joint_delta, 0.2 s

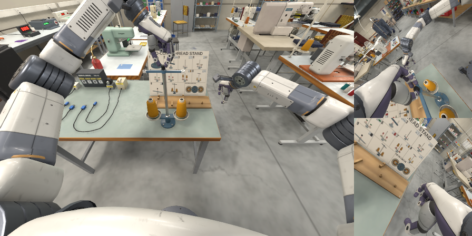R joints 84 36 -82 85 -120 66 -135, 681 -152 141, 0 0 -100, 99 15 0, 41, tips 15 8 117, 15 86 118, 6 44 74, -9 41 66, -22 39 59. L joints 96 35 -62 75 111 -93 -33, 575 137 361, -2 -1 -100, -15 99 -1, 13, tips 15 -33 124, 24 -61 125, 7 -60 125, -10 -40 65, -22 -39 58. Torso joints 606. Camera 128 12 556, 66 10 -74, 15 -99 0

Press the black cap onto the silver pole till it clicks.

R500500500499500500500501t500500500i500500500m500500499r500500500l500500500 L505467501419541444511492t500495500i500504500m500505500r500500501l500500501
